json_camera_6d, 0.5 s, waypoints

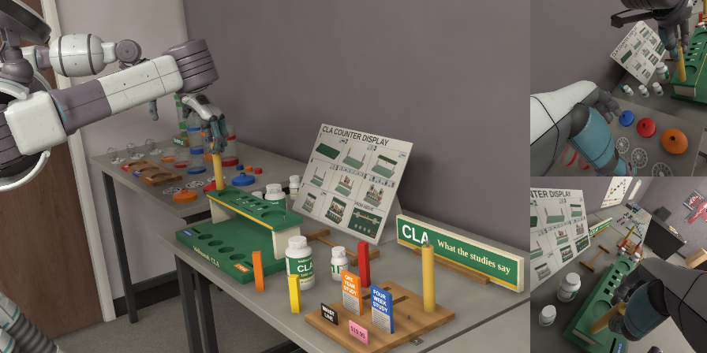R -154 -92 1982, 11 95 29, 56 18 -80, 17, tips 22 37 153, 34 76 154, 9 74 155. L -325 -216 2228, 11 95 29, -99 8 9, 85, tips 22 -4 154, 34 -110 155, 9 -110 154. Base. Camera 744, -10 -95 -29
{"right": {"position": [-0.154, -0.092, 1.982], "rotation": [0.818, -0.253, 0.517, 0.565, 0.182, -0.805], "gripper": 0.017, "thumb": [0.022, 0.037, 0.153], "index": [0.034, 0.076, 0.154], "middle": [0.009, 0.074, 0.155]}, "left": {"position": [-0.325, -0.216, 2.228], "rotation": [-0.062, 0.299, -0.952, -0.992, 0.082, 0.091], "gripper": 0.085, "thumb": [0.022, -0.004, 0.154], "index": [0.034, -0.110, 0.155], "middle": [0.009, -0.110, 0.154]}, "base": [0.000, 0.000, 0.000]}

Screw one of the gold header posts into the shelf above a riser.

{"right": {"position": [-0.155, -0.101, 1.979], "rotation": [0.818, -0.252, 0.517, 0.565, 0.181, -0.805], "gripper": 0.036, "thumb": [0.022, 0.028, 0.153], "index": [0.033, 0.087, 0.154], "middle": [0.009, 0.087, 0.155]}, "left": {"position": [-0.325, -0.219, 2.227], "rotation": [-0.063, 0.300, -0.952, -0.992, 0.083, 0.092], "gripper": 0.048, "thumb": [0.021, -0.022, 0.154], "index": [0.034, -0.089, 0.155], "middle": [0.009, -0.089, 0.155]}, "base": [0.000, 0.000, 0.000]}
